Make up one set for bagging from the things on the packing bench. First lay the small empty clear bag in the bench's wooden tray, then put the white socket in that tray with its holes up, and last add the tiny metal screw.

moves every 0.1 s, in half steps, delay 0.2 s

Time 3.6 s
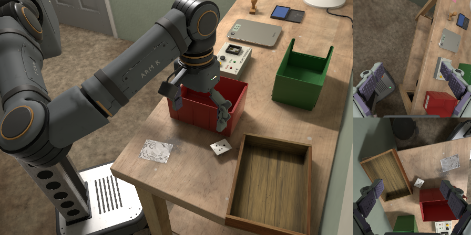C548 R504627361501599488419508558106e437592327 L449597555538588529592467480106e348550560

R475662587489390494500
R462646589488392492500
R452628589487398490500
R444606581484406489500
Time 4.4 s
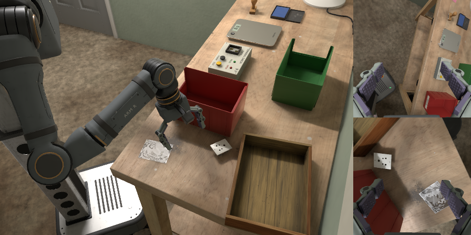C548 R494675389526596486418514444106e419639347 L448597555538588529592467480106e348550560

R448516516477454493500
R453508507479462496500
R461502500480472498500
R470500496482480499500
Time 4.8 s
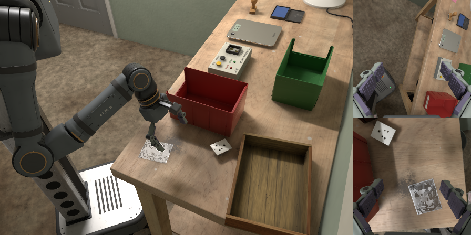C548 R485680394536592484442508419106e400649360 L448597555538588529592467480106e348549560

R478498494488488499500
R487498495494494501500
hold
hold
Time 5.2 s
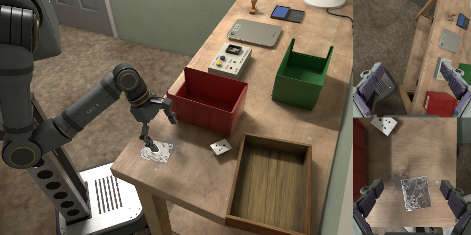C548 R480680394539590480452501412106e389651368 L448597556538588529592467480106e348549560

R499500498500500500500
hold
hold
hold
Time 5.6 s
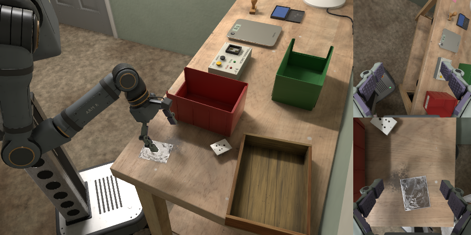C548 R479680394538590479453500412106e389651368 L448597555538588529592467480106e348549560

hold
R497498497
hold
hold
R498498496
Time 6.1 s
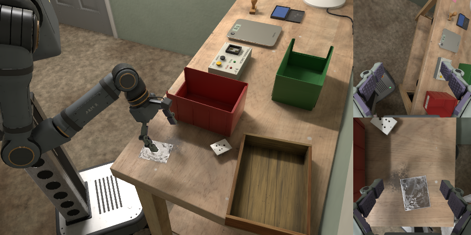C548 R479680394539590479453500412106e389651368 L448597555538588529592467480106e348549560

hold
hold
hold
R476522504500500500460
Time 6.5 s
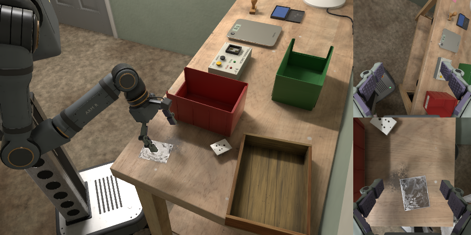C548 R479680393539590479453500412106e389651367 L448597555538588529592467480106e348549560

R456548508500500500460
R445568509500500500460
R451570508
R467558504499500498460
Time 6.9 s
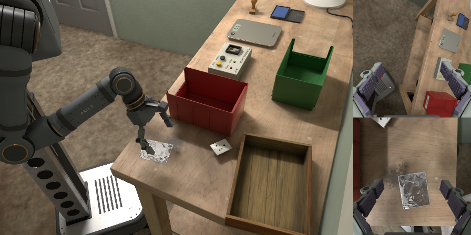C548 R475685394538590480453500412103e383651372 L449597555538588529592467480106e348549560

R481544502500500500460
R493526499500500500460
R497512499500500500465
hold
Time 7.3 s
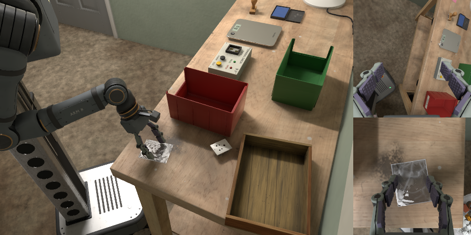C548 R470695395538590479453500412051e371649381 L448597556538588529592467480106e348549560

hold
hold
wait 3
R498504496501500502490
R500504496501500502490
